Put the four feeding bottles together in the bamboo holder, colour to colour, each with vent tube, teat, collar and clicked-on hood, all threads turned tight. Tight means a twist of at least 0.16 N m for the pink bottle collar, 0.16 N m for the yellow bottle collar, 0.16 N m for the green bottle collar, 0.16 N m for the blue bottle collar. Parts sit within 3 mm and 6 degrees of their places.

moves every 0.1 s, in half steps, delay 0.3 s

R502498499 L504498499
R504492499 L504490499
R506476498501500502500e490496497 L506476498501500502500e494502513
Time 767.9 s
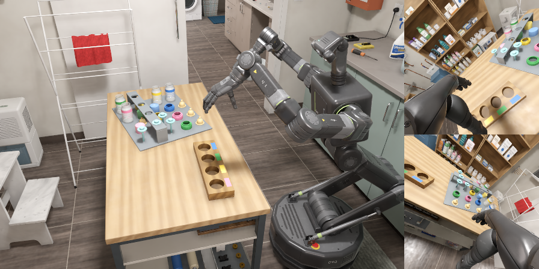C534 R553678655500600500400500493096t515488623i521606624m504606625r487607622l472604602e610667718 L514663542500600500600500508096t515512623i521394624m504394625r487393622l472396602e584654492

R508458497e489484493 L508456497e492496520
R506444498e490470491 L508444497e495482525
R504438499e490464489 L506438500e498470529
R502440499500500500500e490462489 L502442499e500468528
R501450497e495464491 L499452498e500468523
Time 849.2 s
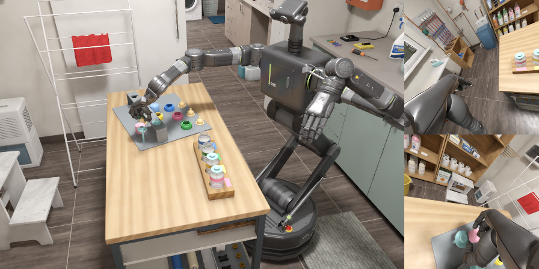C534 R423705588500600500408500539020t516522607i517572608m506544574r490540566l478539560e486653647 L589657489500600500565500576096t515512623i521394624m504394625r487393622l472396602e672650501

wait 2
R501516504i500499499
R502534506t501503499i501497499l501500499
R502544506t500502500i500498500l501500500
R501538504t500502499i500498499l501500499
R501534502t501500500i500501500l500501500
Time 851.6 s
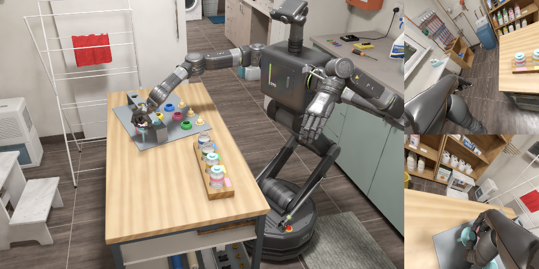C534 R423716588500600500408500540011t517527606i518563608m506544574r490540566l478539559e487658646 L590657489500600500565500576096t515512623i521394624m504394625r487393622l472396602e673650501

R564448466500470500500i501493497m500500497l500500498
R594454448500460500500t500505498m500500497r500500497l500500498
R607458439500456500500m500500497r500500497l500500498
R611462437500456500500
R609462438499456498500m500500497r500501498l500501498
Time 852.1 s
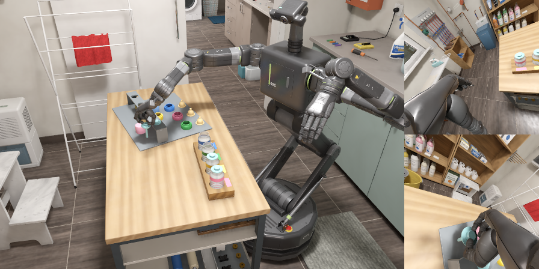C534 R428709585500600500404500529009t518529606i518564608m506544569r490540561l479539555e486654650 L589657489500600500565500576096t515512623i521394624m504394625r487393622l472396602e673650501

R609462438499456498500
R609460438499456498500
R611460437499456498500m500501498r499501499l500501499
R609460438499456498500
R611460437500456500500
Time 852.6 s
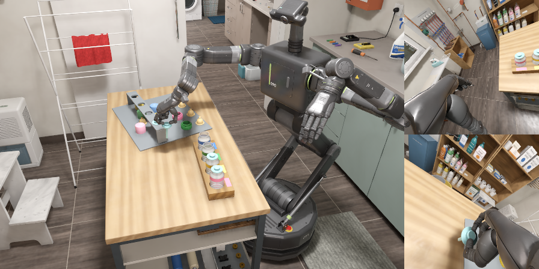C534 R458698568500600500401500488009t518529607i518563608m507544564r491541558l479541552e486649651 L590657489500600500565500576096t515512623i521394624m504394625r487393622l472396602e672650501

R608462441500458500500t499505497r500501499l500501499
R608462441499458498500
R604464442499458498500
R587478453499462498500
R552504472500470500500
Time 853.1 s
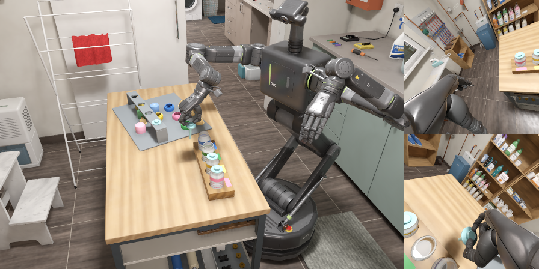C534 R485689552499600500412500452010t518529607i518564608m507545563r490542556l478542551e488644642 L590657489500600500565500576096t515512623i521394624m504394625r487393622l472396602e672650501

R524518489499480498500
R508518497499490498500
R503508501
R501502502498498501500
hold
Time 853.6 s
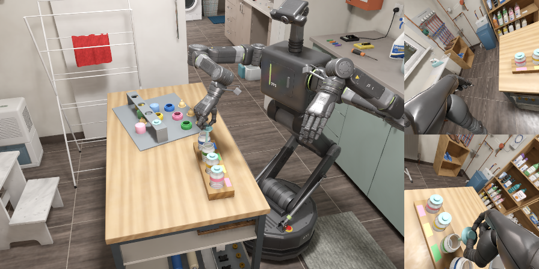C534 R501688543500600500428500431010t517529607i518564608m507545563r490543556l478542551e490643635 L590657489500600500565500576096t515512623i521394624m504394625r487393622l472396602e672650501

hold
hold
hold
R501520502502500495500
R501542502503500490500
R501558502503500490500
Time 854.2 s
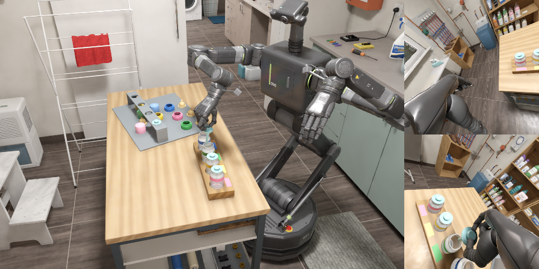C534 R501689543500600500428500430010t517529607i518564608m507545563r490543556l478542551e490643635 L590657489500600500565500576096t515512623i521394624m504394625r487393622l472396602e672650501

R499560503501500491500
R499558503
R499552503
R501540502
R501530502
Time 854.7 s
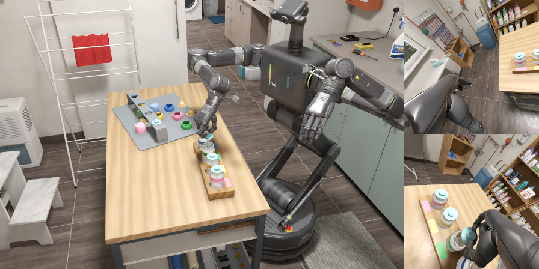C534 R501697543505600502429505430010t517529607i518564608m507545563r490543556l478542551e490649635 L590657489500600500565500576096t515512623i521394624m504394625r487393622l472396602e672650501

R501516502
R501504502
hold
hold
Rt500503499i501496499
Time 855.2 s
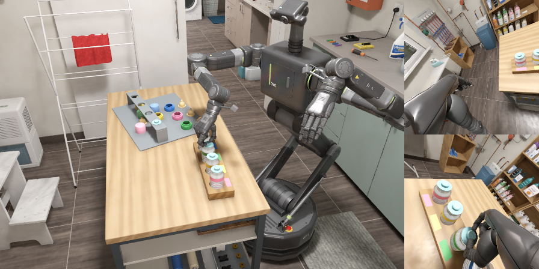C534 R501708542507600501429506430010t517529606i518564608m507545563r490543556l478542551e490654635 L590657489500600500565500576096t515512623i521394624m504394625r487393622l472396602e672650501

R501498502t500500501i500499500
R501496502t500499500i500501500
R499492503t500498500i500502500
R496474506500502500500t500497500i500503500
R487458516501504502500t499496500i499504500m500500501r500500501l500500501
R458462541499508503500t499494500i499506499m500499505r500500503l501498503
R428480570499510503500i499505500m500499506r500499503l501497504
R409494587499512503500m500500506r500498507l500499503
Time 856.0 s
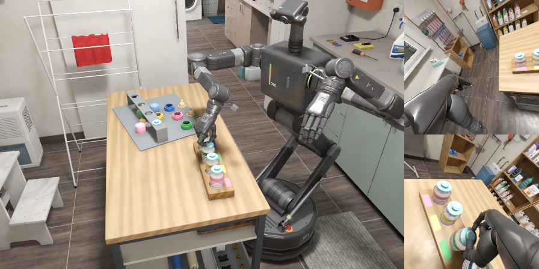C534 R501707543507600502428506430012t517527607i518566608m507545563r490543556l478542551e490653635 L590657489500600500565500576096t515512623i521394624m504394625r487393622l472396602e672650501

R404498591501514502500m500500506l500499502
R402500592501514502500m500500505r500500504l500500502
R404500591501514502500m500500504r500500502
R404500593500514504500r500500502l500500502
R404500591500514504500
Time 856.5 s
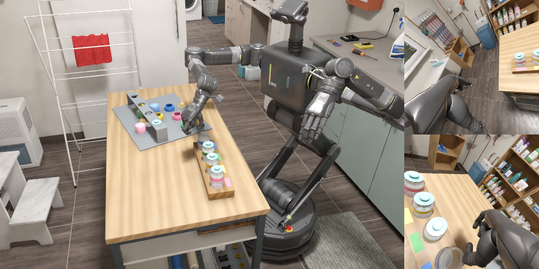C534 R484702558505600501422504437021t516522607i517572608m507544570r490540563l478540555e485651652 L589657490500600500565500576096t515512623i521394624m504394625r487393622l472396602e672650501

R402500592500512504500l500500502
R404500591501512502500
R406500590501514502500
R412500584500514504500l501500501
R431500566500510504500
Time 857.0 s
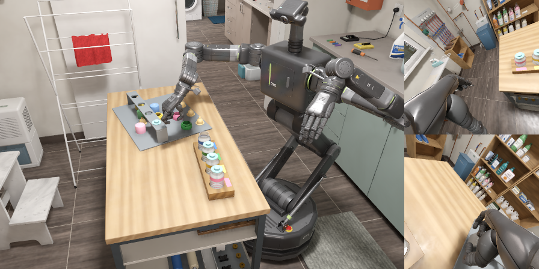C534 R462702578503600500416502446021t516522607i517572608m507544574r490540565l478540557e485652673 L590657489500600500565500576096t515512623i521394624m504394625r487393622l472396602e673650501

R453500545501506502500
R475500524l500499501
R487498511500502500500
R495498504
hold
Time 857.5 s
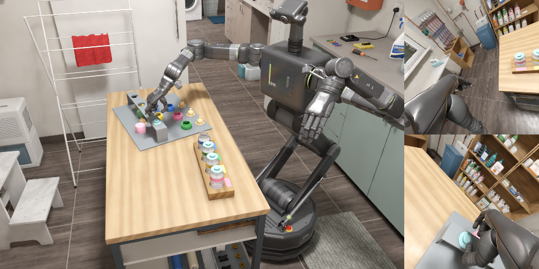C534 R440703598501600500411500454021t516522607i517572608m507544574r490540566l479540559e488653685 L590657490500600500565500576096t515512623i521394624m504394625r487393622l472396602e673650501

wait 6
R500500500
hold
hold
hold
R503516501t500502500i500498500
R503534501499500503500t500503499i500497499l500500499
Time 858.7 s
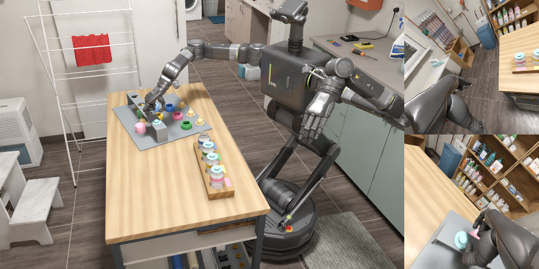C534 R438703600501600500411500455021t516522607i517572608m507544574r490540566l479539560e488653685 L590657490500600500565500576096t515512623i521394624m504394625r487393622l472396602e672650501

R501544502t500502500i500499500
R499540503t500502499i500498499
R501536502t501500500i500501500l501500500
R501530502
R500518500i500501500
R500506500
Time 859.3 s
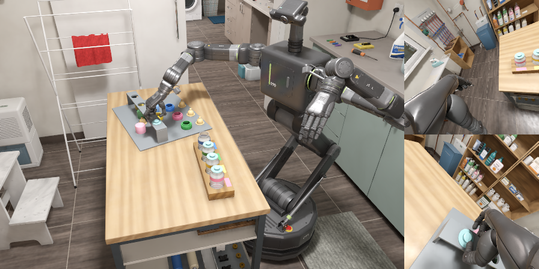C534 R438710600500600500411499455018t516524606i517570608m507544574r490540566l478539559e488656685 L590657490500600500565500576096t515512623i521394624m504394625r487393622l472396602e673650501

hold
hold
Rt500502500i500498500
Rt500505500i500495500
hold
Ri500495500
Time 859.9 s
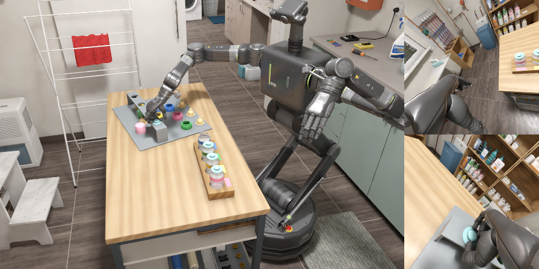C534 R438715600499600500411499455018t517524606i517570607m507544574r490540566l479539559e488658685 L590657490500600500565500576096t515512623i521394624m504394625r487393622l472396602e673650501

Ri500495500
Ri500500501
Rt500499499i500499499
Rt500502499i501497498m500500497r500500497l500501498
R501496502t500503498i501495497l500500497
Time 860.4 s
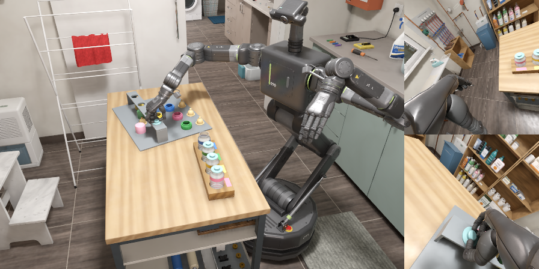C534 R438715600499600500411499455011t517528606i517565608m507544574r490540566l479539559e488658685 L590657490500600500565500576096t515512623i521394624m504394625r487393622l472396602e673650501

R501478502t501505499i501494498m500500497r500500497
R501458502t501505498m500500497r500500497l501500498
R500442500t500504499i501495499m500500497r500500497l501501498
R500438500t499502499i500497499m500500497l501501498
R500438500m500500497r500501497l500501498
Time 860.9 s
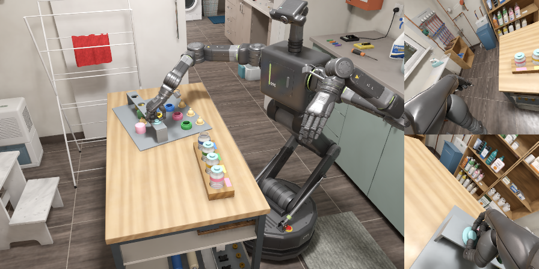C534 R438714600499600500411499455010t518529606i518564607m507544571r490540563l479539557e488657685 L589657490500600500565500576096t515512623i521394624m504394625r487393622l472396602e673650501

R501438502
R501436502t500501499r499501499
R506434498
R532444482502490499500
R561460463502480499500
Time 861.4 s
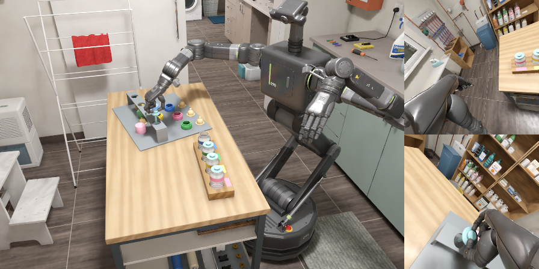C534 R438699600499600500411499455010t517529606i518564608m507544567r490541559l479540554e488652686 L590657490500600500565500576096t515512623i521394624m504394625r487393622l472396602e673650501

R590478443500474500500e497486486
R605492433500472500500e495486474
R615500430499472498500
R615504430499472498500t500502499
R613504430499474498500t500503498i501495498r500501499
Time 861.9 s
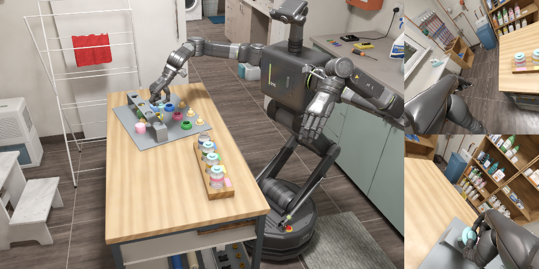C534 R446688595499600500415500448010t518529606i518564608m507544566r490541559l479540553e488648684 L590657490500600500565500576096t515512623i521394624m504394625r487393622l472396602e672650501

R615504430500474500500t500502499i501496499m500500499l500501499
R611502431500474500500
R606502435500474500500t500501499
R582500450499480498500m500500501l500499501
R557500468499486498500r500500501
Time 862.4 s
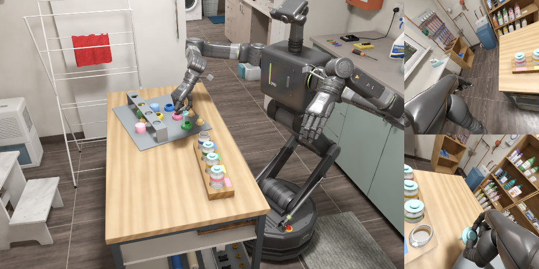C534 R477688575500600500431500428010t518529606i518564608m507544566r490542558l479541553e486647672 L590657490500600500565500576096t515512623i521394624m504394625r487393622l472396602e673650501

R530500484499492498500
R515500494
hold
R503498501
hold
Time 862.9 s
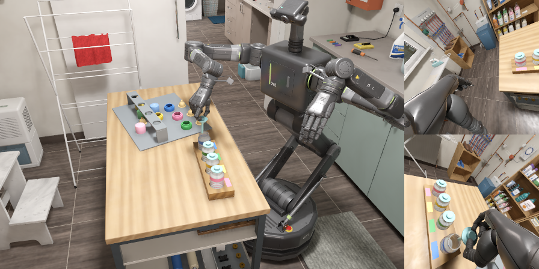C534 R496689564500600500443500418010t518529607i518564608m507544566r490542559l478540554e485646660 L590657489500600500565500576096t515512623i521394624m504394625r487393622l472396602e673650501

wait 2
R499498503498500501500
R499502503
R499520503503500497500
R499540503507500495500
R499556503509500495500e500516487
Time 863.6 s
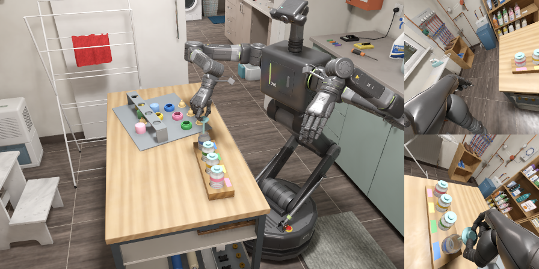C534 R497689563500600500443500418010t518529607i518564608m507544566r490542559l478540554e485646659 L590657489500600500565500576096t515512623i521394624m504394625r487393622l472396602e673650501

R499560503507500495500
R499558503
R499550503
R501540502
R501528502
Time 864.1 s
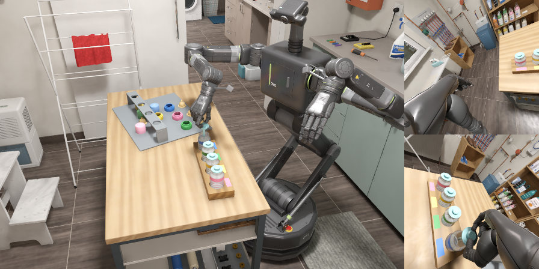C534 R497699564503600504443505418010t518529607i518564608m507544566r490542559l478540554e485650658 L590657489500600500565500576096t515512623i521394624m504394625r487393622l472396602e672650501

R501516502
hold
hold
R499500503i500497498
R499498503t500501500i500499500
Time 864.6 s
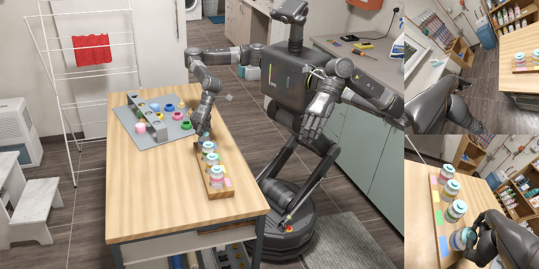C534 R497708564503600505443506418010t518529606i518564608m507544566r490542559l478540554e485655658 L590657489500600500565500576096t515512623i521394624m504394625r487393622l472396602e672650501

R499496503t500499500i500501500
R499490503t500498500i500501500
R499466503t500497500i500502500
R501436502t500496500i500504500m500500501r500500501l500500501
R501400502t499492501i499509500m500499504r500498503l500500502
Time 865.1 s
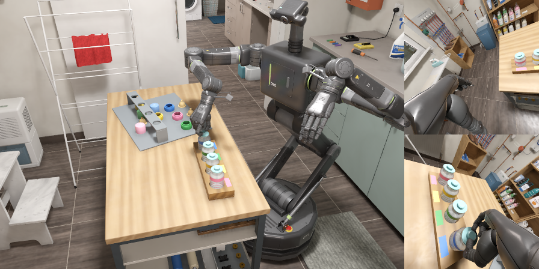C534 R497708564504600505443506418010t518529607i518564608m507544566r490542559l478540554e485655658 L590657489500600500565500576096t515512623i521394624m504394625r487393622l472396602e672650501

R501378502t498488503i498513501m500500505r500498503
R498388501t498489504i498513503m500500505r500498503
R497416499t498493503i498508503m500500504r500499503l500500502
R497456499r500500502
R498482501r500500502
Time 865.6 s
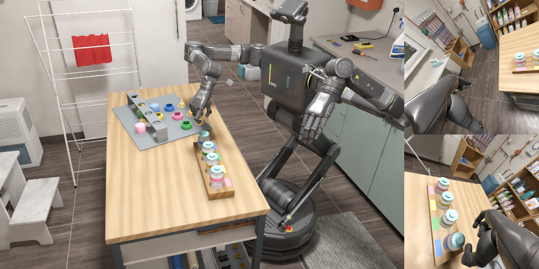C534 R497688563503600504443505418027t517517608i516576609m507544571r490540562l478540556e485646658 L590657489500600500565500576096t515512623i521394624m504394625r487393622l472396602e672650501

R499498503l501500501 L499498503
Rr500500502l501500501
Rr500501501
Rl500499501
hold
B501504498
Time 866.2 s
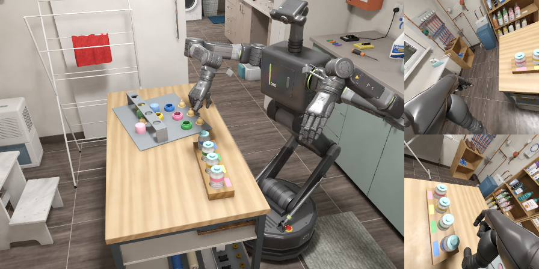C534 R496680563504600505443506418034t515513611i515581611m507543574r490540565l478540558e486641657 L590657489500600500565500576096t515512623i521394624m504394625r487393622l472396602e672650501

Rl501500501 B502512493
B504520488
B506528484
B508536480
B510543476
B511549473
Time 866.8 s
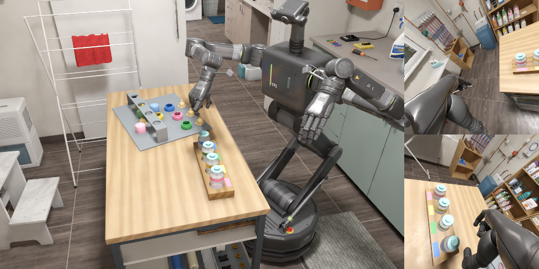C534 R497680562504600504442506419034t515513611i515581611m507543574r490540566l479539559e488641655 L589657487500600500567500575096t515512623i521394624m504394625r487393622l472396602e672650496

B512554470
B513558467
B514560466
B514561465
B515563464
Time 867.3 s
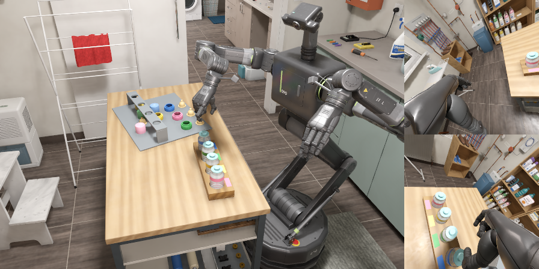C534 R501680549504600504435506425034t515513611i515581611m507543574r490540566l479539560e501641643 L585657466500600500573500568096t515512623i521394624m504394625r487393622l472396602e669650467

B515562464
B514561465
B513558467
B512554470
B511549473
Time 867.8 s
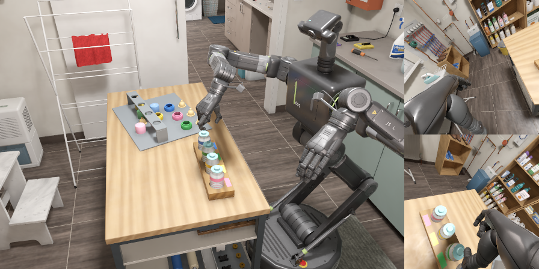C534 R504680533504600504426506433034t515513611i515581611m507543574r490540566l479539560e516641625 L578657440500600500581500559096t515512623i521394624m504394625r487393622l472396602e660650428

B510543476
B509537479
B506529483
B504522487
B503513493
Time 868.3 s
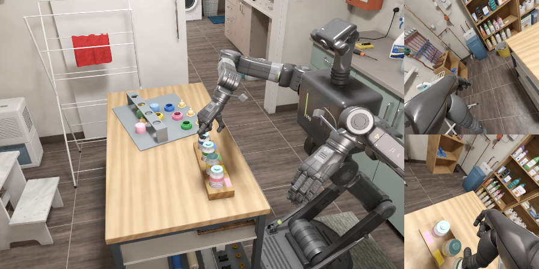C534 R505680517505600503419506442034t515513611i515581611m507543574r490540566l479539560e527641608 L568657416500600500587500550096t515512623i521394624m504394625r487393622l472396602e648650397

hold
hold
hold
hold
hold
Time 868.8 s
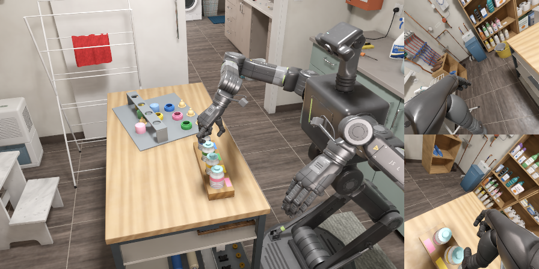C534 R504680510505600503416506446034t515513611i515581611m507543574r490540566l479539560e531641601 L563657406500600500589500545096t515512623i521394624m504394625r487393622l472396602e643650385

hold
hold
hold
hold
Rt500499502i500501503m500500502 L501498502
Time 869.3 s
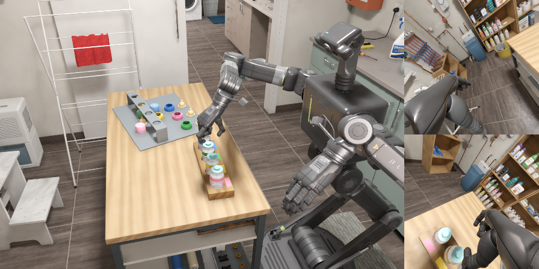C534 R505680510505600503416506446034t515513611i515581611m507543574r490540566l479539560e530641601 L563657406500600500589500546096t515512623i521394624m504394625r487393622l472396602e644650386

Rt501495507i501507509m499501514
Rt502487512i504516513m498513535
Rt501480511i505520509m499542547
Rt500482505i506515503m501554535
Rt499488500i506506500m502549515
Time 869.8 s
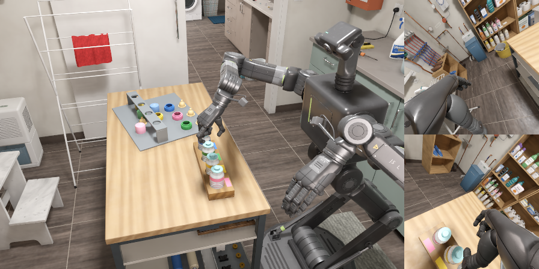C534 R504680510505600503416506446037t515511613i515584616m506543578r490540566l479539560e530641601 L563657407500600500589500545096t515512623i521394624m504394625r487393622l472396602e644650386

R501498502t499495499i504503500m501528502
hold
Rm500504500
Ri500498501m500499500
R498502518500506500500t500506501i500490501m500493500
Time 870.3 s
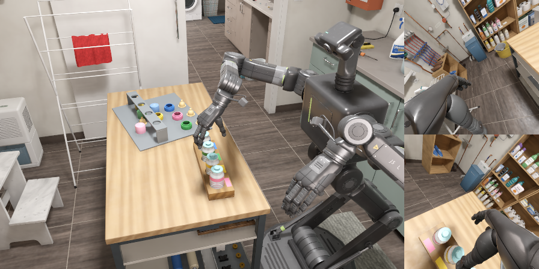C534 R504680510505600503416506446096t516488623i523605624m506603625r490540566l479539560e530641601 L563657407500600500589500545096t515512623i521394624m504394625r487393622l472396602e644650386

R497510544500516500500t500511501i500485501m500488500
R493520579501530502500t500511501i500487500m500488500
R490532610499542503500t500512500i500489500m500488500
R488538628499548503500t500512500i500488500m500488500
R486542635500550500500t500512500i500490500m500488500
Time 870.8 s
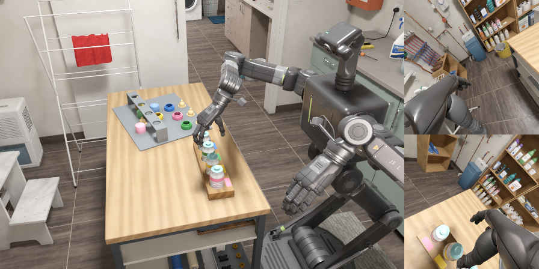C534 R504681515505600503413506452084t515496624i524593625m506597625r490540566l479539560e531641603 L563657406500600500589500545096t515512623i521394624m504394625r487393622l472396602e644650386

R485540633501550502500t500506500i500495500m500495500
R487542633501552502500t500504500i500498500m500495500
R487542633501552502500t500504500i500499500
R487542633500552500500t499500500m500499500 L501498502
R485542633501552502500t500504500i500497500m500498500r500500499l500500499e559516557
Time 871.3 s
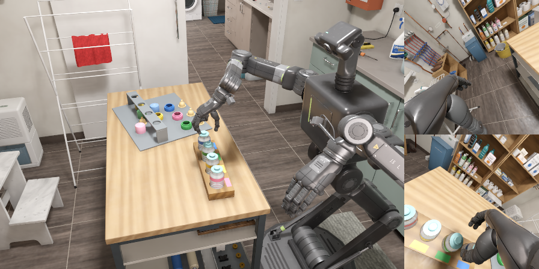C534 R501690543504600500401504487055t515511624i524580625m506582625r490540566l479539560e541647624 L563657407500600500589500545096t515512623i521394624m504394625r487393622l472396602e644650386

R486542635503552501500t500502500i500499500m500499500r500499500l500499500e560512552
R485542633503550501500t500504500i500498500m500498500r500499500e557510545
R485542633503550501500t500501500i500501500m501500500r500500501l500500501
R485544633503552501500m501500500
R485542633503552501500t500499500
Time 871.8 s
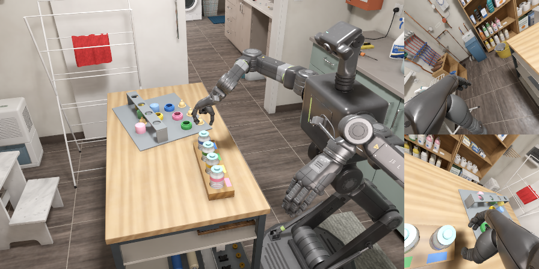C534 R497702580502600499407502536048t515515624i524578625m506579625r490540566l479539559e556652640 L563657407500600500589500545096t515512623i521394624m504394625r487393622l472396602e644650386

R484542630501550502500
R484542630501550502500m499500500
R487534609503544501500
R492522577503532501500
R496514546503518501500
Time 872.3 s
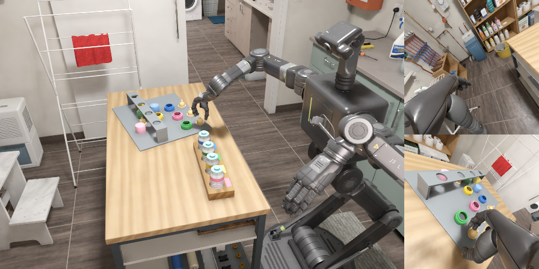C534 R493713613501600499431501572048t515515624i524579625m507579625r490540567l479539560e568654648 L563657407500600500589500545096t515512623i521394624m504394625r487393622l472396602e644650386

R496506525503510501500
R499502509
R499500503
R500500500500500500500
hold
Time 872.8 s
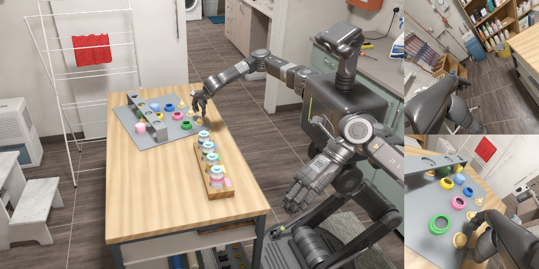C534 R492717628500600500447500585049t515515624i524579625m506579625r490540567l479539560e571656649 L563657407500600500589500545096t515512623i521394624m504394625r487393622l472396602e644650386

hold
hold
hold
R499498498
hold
R497498499
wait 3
R500518500
R498536501
